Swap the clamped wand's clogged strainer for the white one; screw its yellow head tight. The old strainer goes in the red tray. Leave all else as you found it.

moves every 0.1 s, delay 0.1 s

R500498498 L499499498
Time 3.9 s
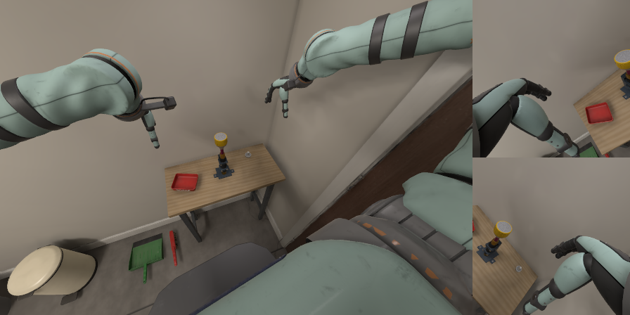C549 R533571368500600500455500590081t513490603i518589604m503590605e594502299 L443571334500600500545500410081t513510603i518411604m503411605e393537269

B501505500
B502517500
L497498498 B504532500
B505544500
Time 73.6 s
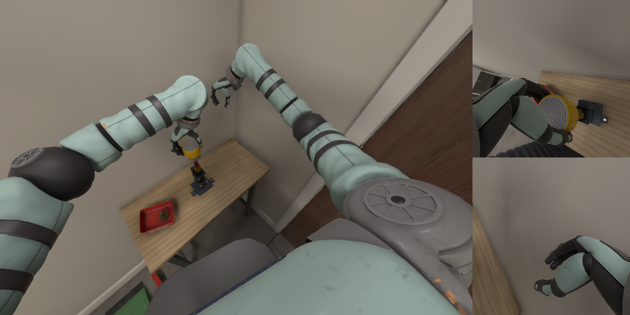C551 R486591394500600500409500543030t512518605i518560605m504560606e553573334 L463601341529595505594470518055t512494604i518426605m503426605e428556284

L500498498501500499500
hold
Lt500483499i499513500m501506500
R500498498 Lt500494500i500504500m500502500
L501498498501499498500t500501500i500499500m500499500
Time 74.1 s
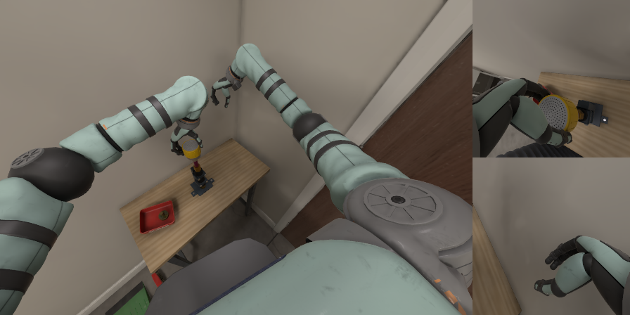C551 R486591394500600500409500543030t512518605i518560605m504560606e553573334 L463601341529595505594470518056t511494604i518426605m504426605e428556284

L501498498501498498500t500501500i500499500m500499500
L500498498501493499500t500502500i500499500m500499500
L500498497500473499500t500502500i500499500m500498500
L501499496500453499500t500505500i500497500m500496500
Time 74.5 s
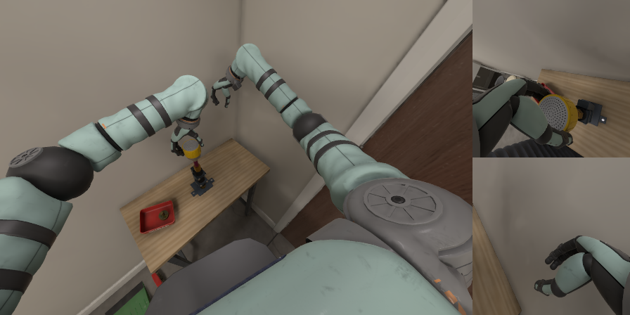C551 R486591394500600500409500543030t512518605i518560605m504560606e553573335 L464601342530595510591469528061t511497604i519423605m504424605e428556284

L501498496500445500500t501505500i499497500m500497500
L501497497500444500500t501502500m500499500
L501498498500443500500i499500500
L501498497500443499500i500501500
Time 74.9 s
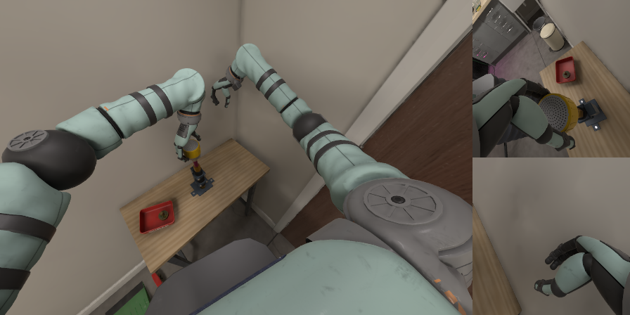C551 R486591394500600500409500543030t512518605i518560605m504560606e553573334 L464601341513595529539469586068t512501604i518420605m504421605e433548286

L501498497500443499500
L501498498500444500500
L501498499500444500500
L501498499500444499500e483495498
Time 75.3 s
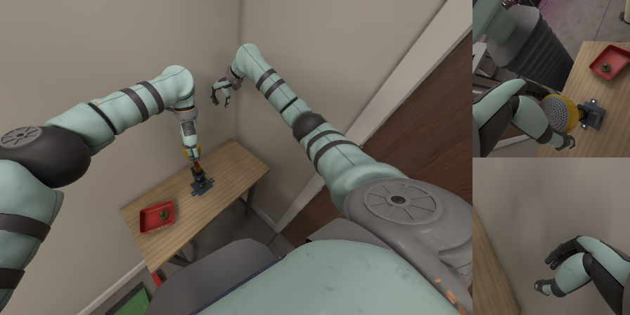C551 R486591394500600500409500543030t512518605i518560605m504560606e553573334 L464601341486595528458469585067t512500605i518421605m504421605e432547286

L501499499500444499500
L500499500500443500500e477499494
L499498500500443499500
L499498500500444499500
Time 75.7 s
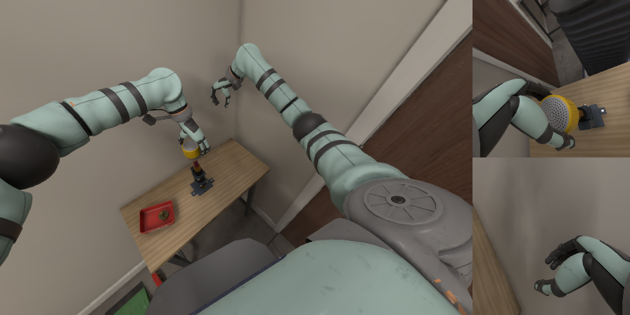C551 R486591394500600500409500543030t512518605i518560605m504560606e553573334 L464601341470595507408469522067t512500605i518421605m504421605e423544283

L499498500500444500500
L499498500501444500500e490474493
L499499500501443499500
L499499500500443499500
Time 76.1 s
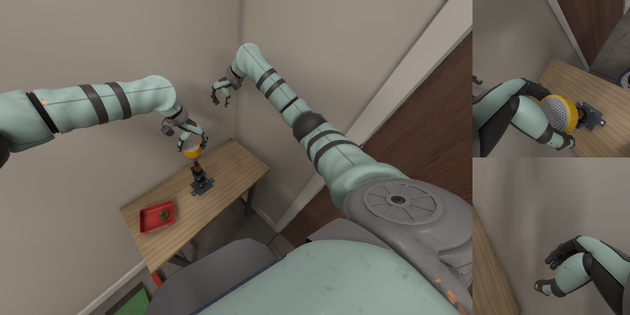C551 R486591394500600500409500542030t512518605i518560605m504560606e553573334 L464601341474595482424469443067t512500605i518421605m504421605e415536280

L498498499500444499500e517465498
L498498499500443499500
L498498499500443499500
L498498498500443500500
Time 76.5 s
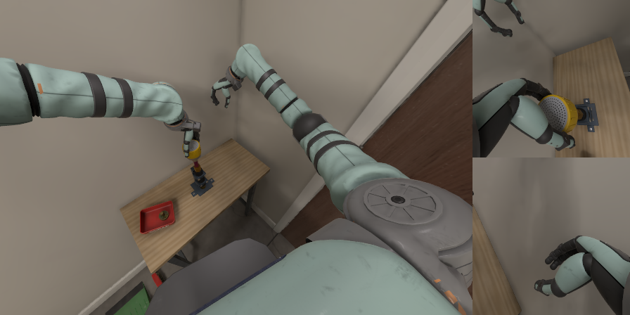C551 R486592394500600500409500542030t512518605i518560605m504560606e553573335 L464601342499595469495469405067t512500605i518421605m504421605e422521279

L497498498500443500500e541482501
L497498498501443500500e532494503
L499498497500443500500e513510506
L499498497500447500500e504519509
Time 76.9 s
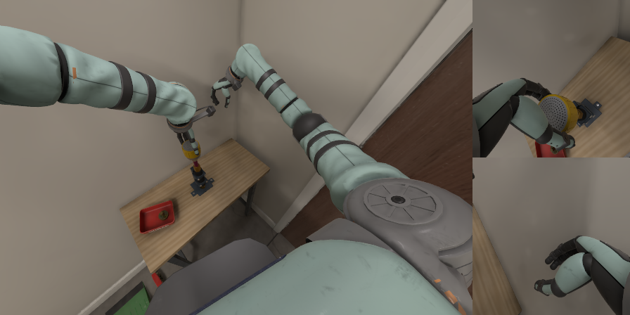C551 R486591394500600500409500543030t512518605i518560605m504560606e552573335 L463601342523595480570469435067t512500605i518421605m504421605e436513279

L498499497500467500500e501514506
L499499498500489500500
hold
hold
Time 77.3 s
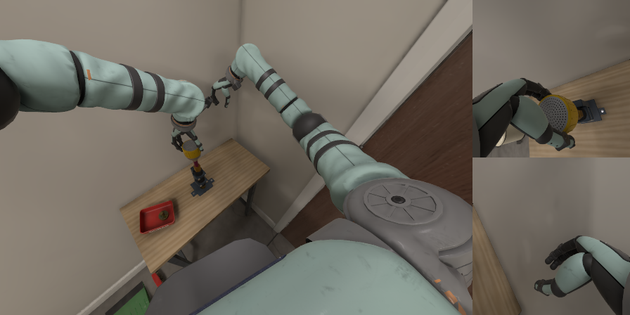C551 R486591394500600500409500543030t512518605i518560605m504560606e553573334 L464601341530595490590469469067t512500605i518421605m504421605e437517281

Lt501497500i500504500m500503500e498505502
L500499498500501500500t501495500i500506500m500505500
L499499499500502500500i500502500m500505500e493508502
L499498499500507500500t500495500m500500499e490508502
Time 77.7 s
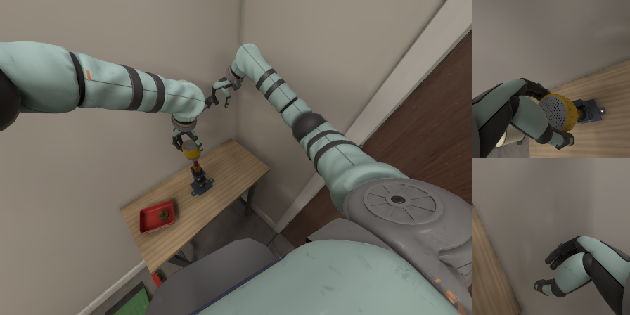C551 R486591394500600500409500543030t512518605i518560605m504560606e553573335 L464601341529595490589469468061t513497605i518423605m504424605e437518281

L500498499500527500500t500495500m500499500
L502499499501547500500t500487500i500510501m500504500
L502499499501555500500t501475497i500520499m500510499
L501499499500557500500t502466493i499528497m500515498
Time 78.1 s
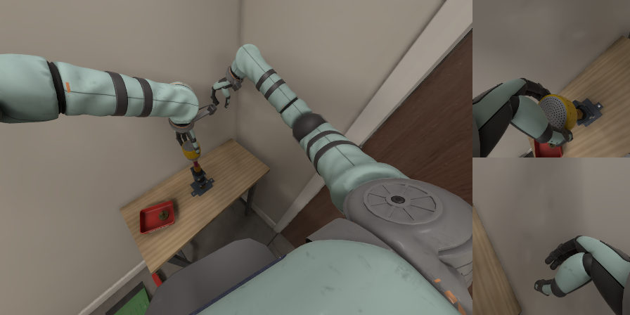C551 R486592394500600500409500543030t512518605i518560605m504560606e553573335 L464601342520595477563470428057t513493605i518424605m503424605e428521281

L501499499499557499500
L502499499499557499500t501466492i499527496m501515498
L502499498500557500500t501468492i499525496m501513498
L502499498499557500500t500469493i499523497
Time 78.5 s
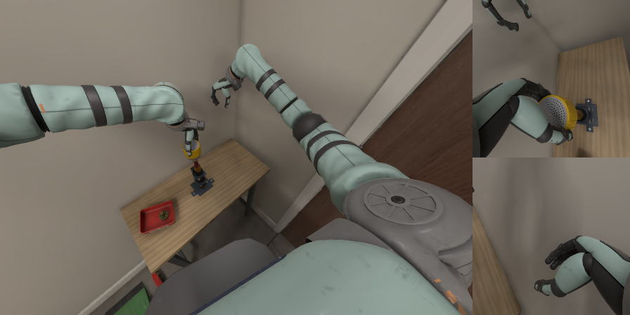C551 R486592394500600500409500543030t512518605i518560605m504560606e553573335 L464601342495595470485470406054t514493605i518426605m502426605e416531279

L502499498498557500500t500472495i499521498m502511499
L501499497499557500500t500476496i500518498m502509499
L501499497499557501500t499480498i500515500m501507500e512522506
L501499497499555501500t499483499i499513500m501506500
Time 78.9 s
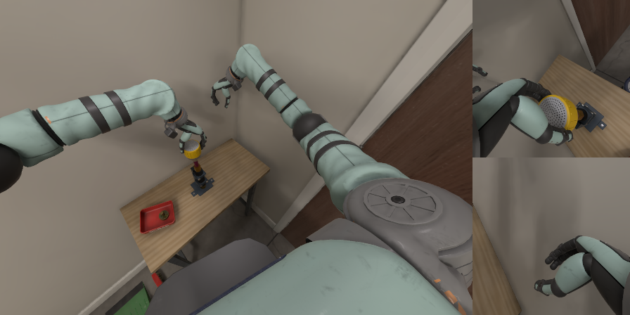C551 R486592394500600500409500543030t512518605i518560605m504560606e553573335 L464602342474595486418470451055t514493605i519426605m503426605e412544279

L501498497499542501500t498485499i499511500
L501499497499527501500t498482498i499513499
L501499498499520501500t499473496i499518498m501509499
L501498498499519502500t500469494i498521497m501511498
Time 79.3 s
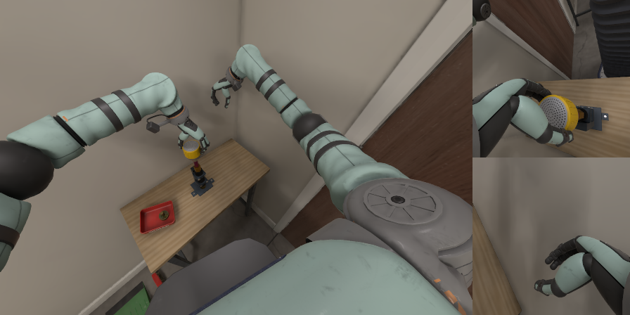C551 R486592394500600500409500543030t512518605i518560605m504560606e553573335 L464602342470596502405470503056t514494605i519426605m504426605e417550282

L501498497500519502500
L501498497500522501500t499471495i498520498
L500498497500535502500t499473496i499519499m501509499
L500498497500550502500t499475496i499518499
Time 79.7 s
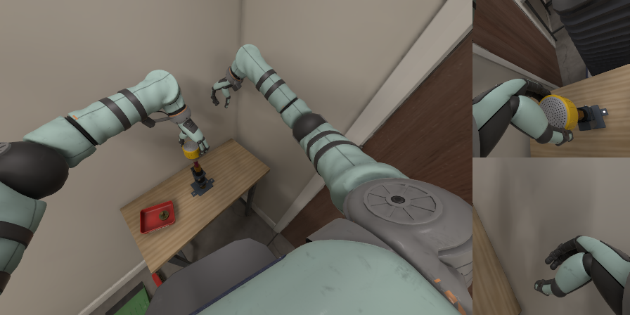C551 R486592394500600500409500543030t512518605i518560605m504560606e553573335 L464602341473596512411471535055t514493605i518426605m504426605e421552283

L500498497500556502500t498477497i499517499m501509499
L500498497501557502500
L499498497501558502500m500508499e520497503
L499498497501558502500
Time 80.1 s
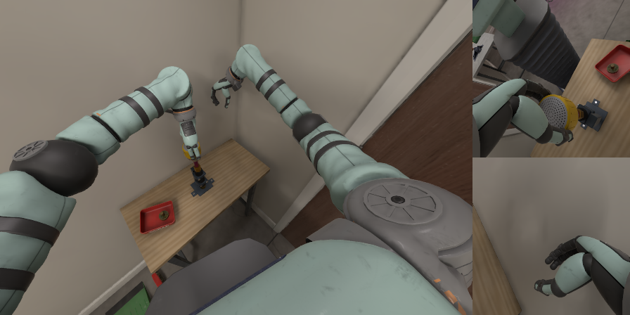C551 R486592394500600500409500543030t512518605i518560605m504560606e553573334 L463602341492595529468470590055t514494605i519426605m504426605e431553285

L499498498502557502500
L499498498502557501500t499475496m501509499e500501501
L500498499502558501500e495497500
L500498499502558501500e490499499
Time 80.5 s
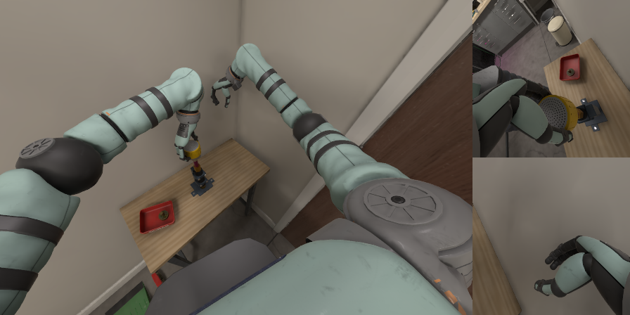C551 R486591394500600500409500543030t512518605i518560605m504560606e553573334 L463601341517595526549469582055t513493605i519426605m503426605e434552285

L500498499501557501500i498519498
L500498499501553500500
L500498499501533499500
L501498498501512499500t499477497i499517499
